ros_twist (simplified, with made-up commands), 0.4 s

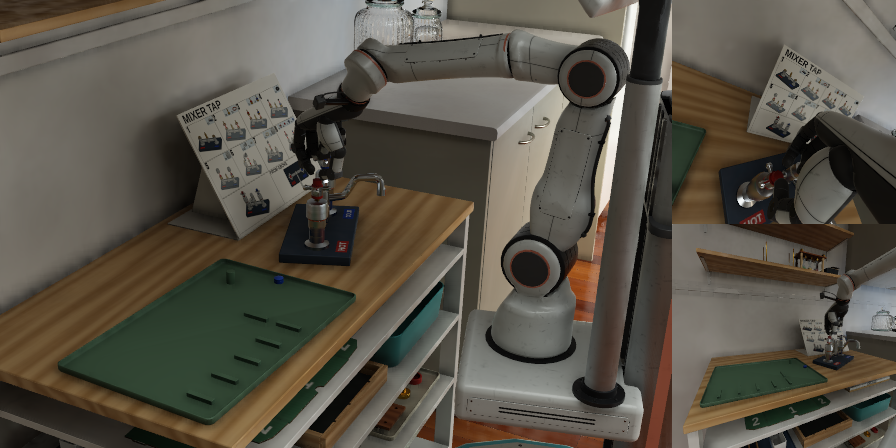R 517 -164 176, 0 0 -100, 78 -63 0, 9, tips 24 44 155, 26 88 156, 9 62 98, -14 58 87, -31 57 78. Base. Camera 106 1601 857, 19 -90 -40, -98 -21 1

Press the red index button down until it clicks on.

twist: {linear: {x: 0.000, y: 0.000, z: 0.003}, angular: {x: 0.00, y: 0.00, z: 0.00}}
gripper: {position: 0.010}
thumb: {thumb_x: 0.000, thumb_y: 0.000, thumb_z: 0.000}
index: {index_x: 0.000, index_y: 0.000, index_z: 0.000}
middle: {middle_x: -0.002, middle_y: -0.001, middle_z: 0.008}
ring: {ring_x: 0.000, ring_y: -0.001, ring_z: 0.011}
little: {little_x: 0.001, little_y: 0.000, little_z: 0.006}
cmd_vel: {linear: {x: 0.000, y: 0.000}, angular: {z: 0.000}}
